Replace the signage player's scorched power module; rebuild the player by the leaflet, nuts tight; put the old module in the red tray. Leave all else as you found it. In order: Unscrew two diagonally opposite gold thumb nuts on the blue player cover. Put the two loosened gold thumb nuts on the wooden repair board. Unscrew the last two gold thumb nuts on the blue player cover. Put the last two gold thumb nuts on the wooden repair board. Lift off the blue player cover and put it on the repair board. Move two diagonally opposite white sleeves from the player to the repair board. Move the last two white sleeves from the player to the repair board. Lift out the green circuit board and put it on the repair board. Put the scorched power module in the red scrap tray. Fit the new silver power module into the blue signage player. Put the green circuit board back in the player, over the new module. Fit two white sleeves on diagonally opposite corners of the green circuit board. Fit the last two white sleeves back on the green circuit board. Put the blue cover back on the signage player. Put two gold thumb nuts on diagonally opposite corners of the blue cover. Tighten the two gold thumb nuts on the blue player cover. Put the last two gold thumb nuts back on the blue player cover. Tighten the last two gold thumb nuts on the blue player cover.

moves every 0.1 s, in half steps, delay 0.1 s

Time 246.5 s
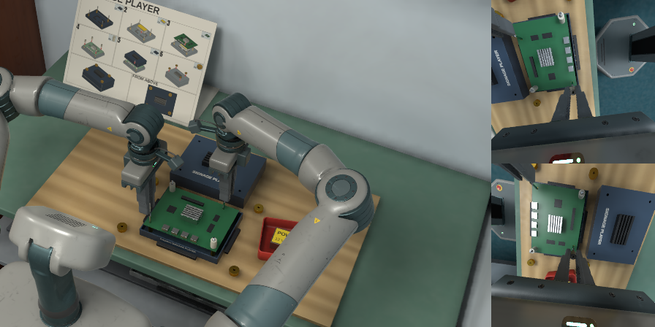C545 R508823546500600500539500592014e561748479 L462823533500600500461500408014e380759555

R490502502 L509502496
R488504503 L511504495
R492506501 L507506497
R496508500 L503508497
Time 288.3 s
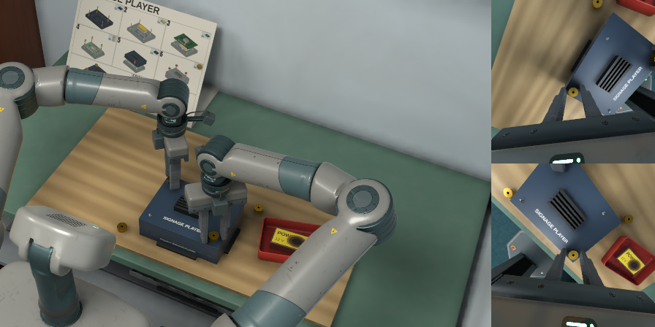C545 R501827517500600500593500538034e569742468 L475827560500600500539500408035e390755554

R499500498500344500500 L499498498500344500500
R499498498500344500500e510536507 L499498498500344500500e507472490
R499498498500344500500 L499498498500344500500
R499498498500344500500 L499498498500344500500
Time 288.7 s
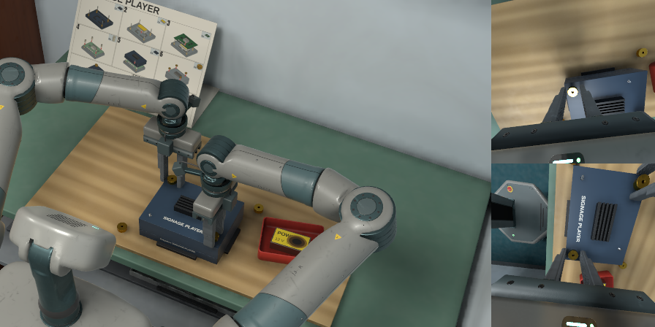C545 R501827517500600500532500595034e571749469 L475827560500600500595500469035e391751552

R499498498500344500500e508534508 L499498498500344500500
R500500500500344500500 L499498498502344499500
R500500500500344500500 L499498498500344500500e511462484
R499500498500352500500 L497496499500352500500
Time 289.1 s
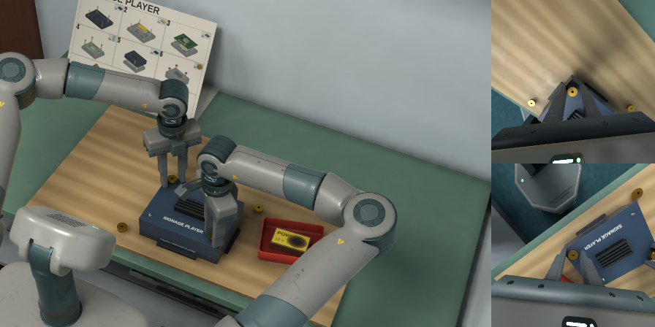C545 R502827517500600500450500587034e572754470 L475827559500600500586500551035e392745551

R499498498500390500500 L497498499500390500500
hold
L499498498500472500500
R499498498
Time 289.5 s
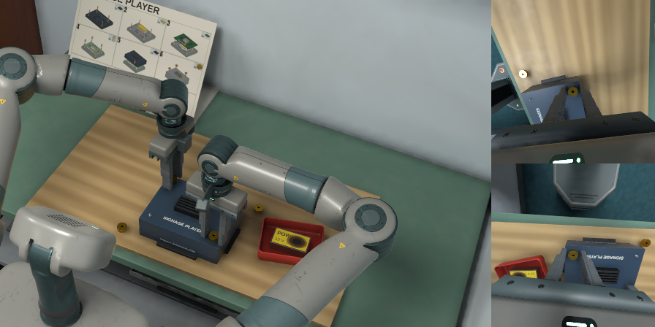C545 R502827517500600500411500546034e573758471 L475827560500600500545500590035e393740548

hold
hold
R499498498502500499479 L499498498500502500479
R499498498502510499500 L499498498500512500500
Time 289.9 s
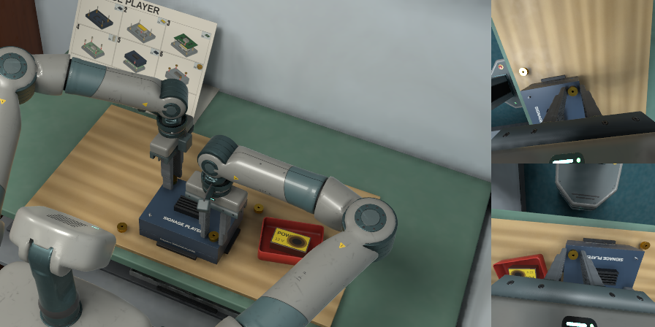C545 R502827517500600500410500544033e573758471 L475827560500600500542500591034e393740548

R499498498500550500500e496486500 L499498498500552500500
R499498498500596500500 L499498498500596500500
R499498498500632500500 L499498498500632500500
R499498498500648500500e493470494 L499498498500648500500
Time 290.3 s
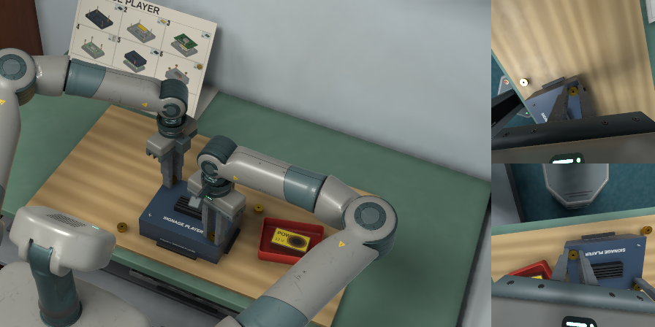C545 R502827517500600500428500569022e573757471 L475827559500600500568500574024e392741549

R499498498500654500500 L499498498500654500500
R499498498500656500500 L499498498500656500500
R498498496500656500500e491468495 L499498498500656500500e497534512
R498498496500656500500 L499498498500656500500
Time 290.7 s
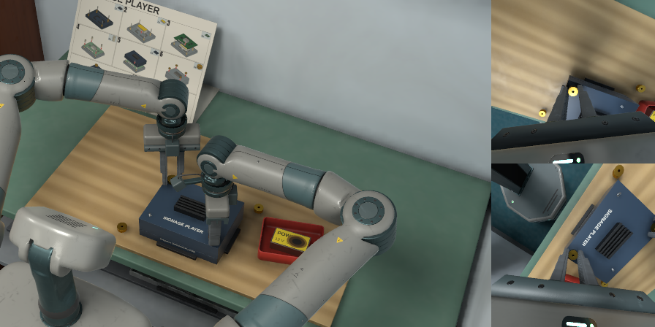C545 R502827517500600500503500600022e572752470 L475827559500600500600500499024e391748551

R498498496500656500500 L499498498500656500500
R498498496500656500500e489464494 L500498500500656500500
R498498496500658500500 L500498500500656500500
R498498496500658500500 L502498499500656500500
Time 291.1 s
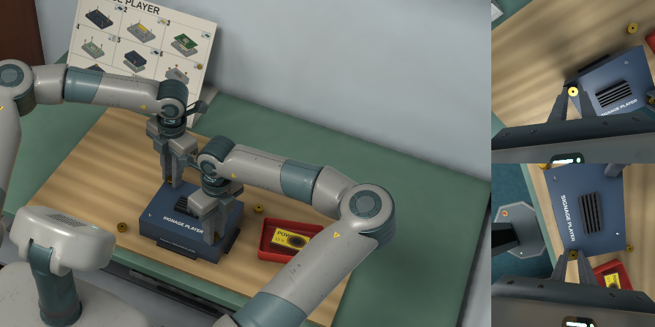C545 R502827517500600500577500564022e570746469 L475827559500600500565500424024e390752553

R498498496500656500500e484462494 L502498499500656500500e503528507
R497498497500656500500 L502498499500656500500
R497498497500656500500 L502498499500656500500
R497498497500656500500e478456494 L502498499500656500500
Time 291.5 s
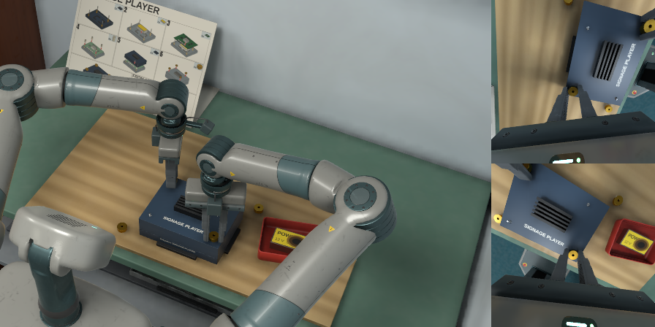C545 R502827517500600500599500484022e568740467 L475827560500600500486500401024e390757554

R497498497500656500500 L501498497500658500500
R497498497500656500500 L501498497500658500500e504522505
R497498497500656500500 L501498497500658500500
R497498497502656499500 L501498497500656500500
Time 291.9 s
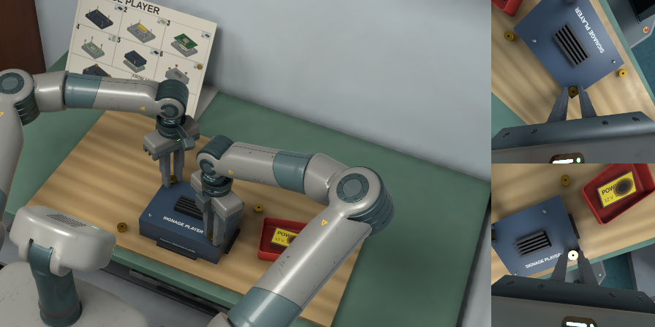C545 R502827517500600500553500415022e564733466 L475827560500600501416500446024e390761555

R497498497502646499500 L501498497498646501500
R497498497500606500500 L501498497498604501500
hold
L501498497500524500500
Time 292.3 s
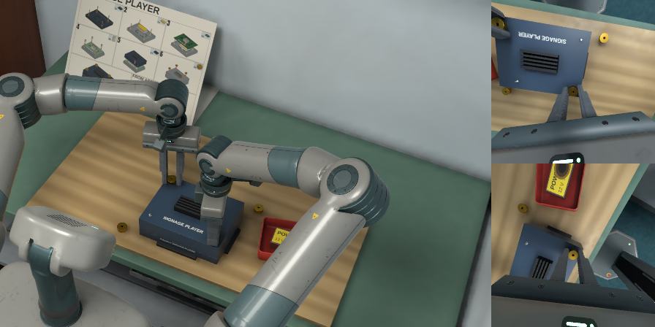C545 R502827517500600500483500401022e560726465 L475827560500600500401500515024e390764556

hold
hold
hold
R499498498500500500500
hold
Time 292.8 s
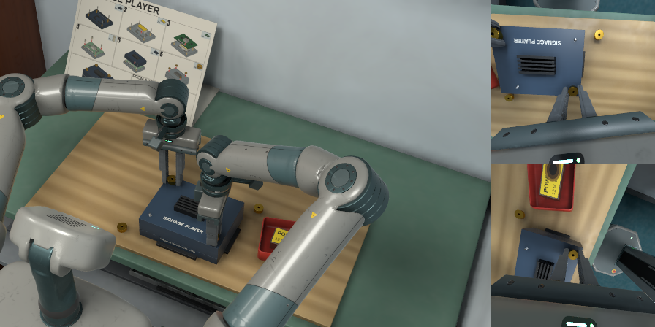C545 R502827517500600500477500403022e559725465 L475827560500600500402500521024e390764556

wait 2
R497498499500452500512 L501498497500452500510
R497498497501404502500 L499498498500406500500
R497498497501366502500 L499498498500368500500
R499500498501352502500e531552511 L499500498500352500500
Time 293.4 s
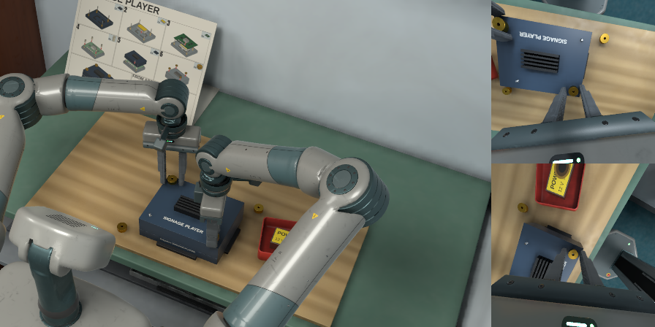C545 R501827517500600499496499400034e561727465 L475827560500600500400500502034e390764556

R499500498502346499500 L499500498500346500500
R499498498502344499500 L499498498500344500500e502476495
R499498498502344499500 L499496498500344500500
R499498498500344500500 L499498498500344500500
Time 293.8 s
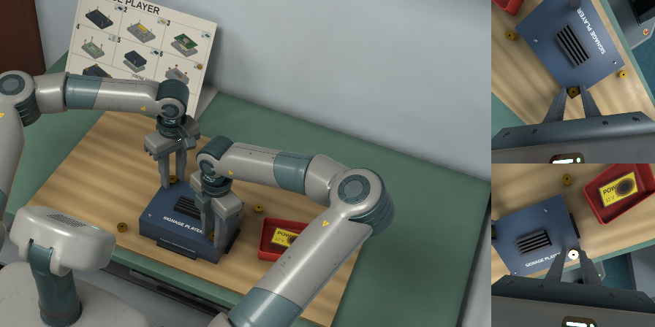C545 R501827517500600500571500429034e565735467 L475828560500600500430500428034e390761555

R502498499500344500500e517546510 L499498498500344500500
R502500499500344500500 L499498498502344499500
R499500498500344500500 L497498499500344500500
R499498498500344500500e513540510 L499498498502344499500e504474494
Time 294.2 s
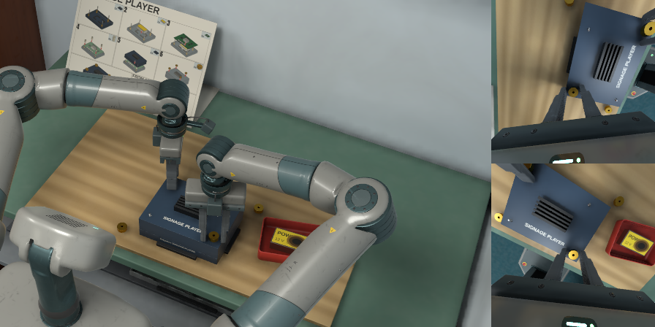C545 R501827517500600500600500507034e569742468 L475827560500600500508500400034e390757554

R499498498500344500500 L499498498500342500500
R499498498500344500500 L498498496500342500500
R499500498500344500500e508538509 L499498498500344500500
R499500498500344500500 L499496498500344500500
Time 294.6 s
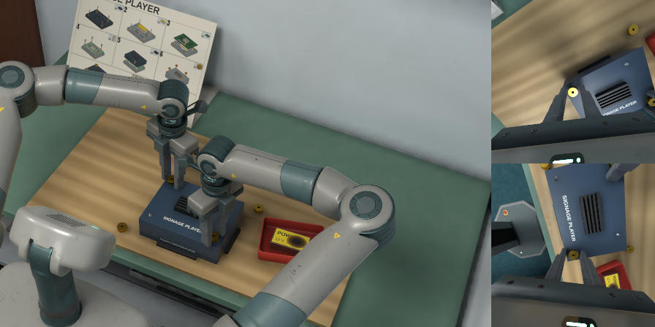C545 R501827517500600500561500580034e571748469 L475828560500600500581500441034e390753553

R499498498500344500500 L499498498500344500500e509470490
R499498498500344500500 L499496498502344499500
R499498498500344500500e507530506 L499498498500344500500
R499498498500344500500 L499498498500344500500
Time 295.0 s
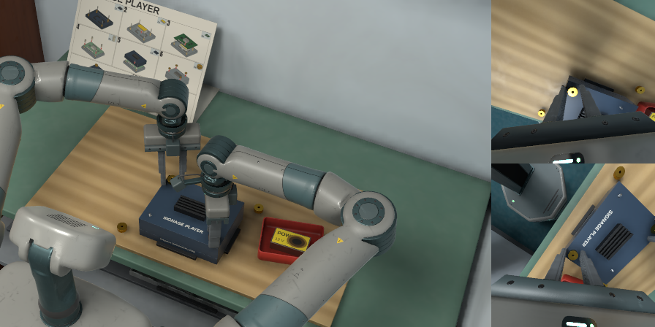C545 R501827517500600500480500598034e572754470 L475827560500600500598500522034e391748552

R499498498500350500500 L497498499500352500500
R499498498500390500500 L497498499500390500500
hold
hold
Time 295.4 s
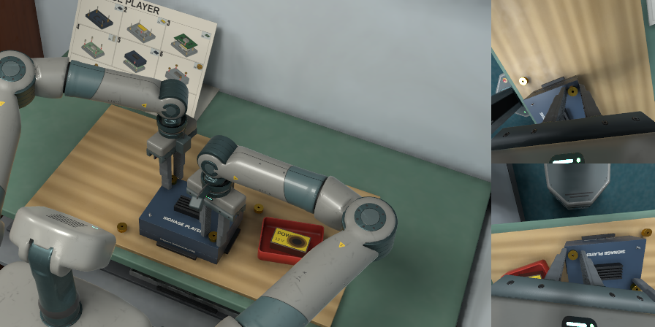C545 R501827517500600500416500554034e573758471 L475827560500600500553500585034e392743550

hold
hold
R499500498502498499500
hold
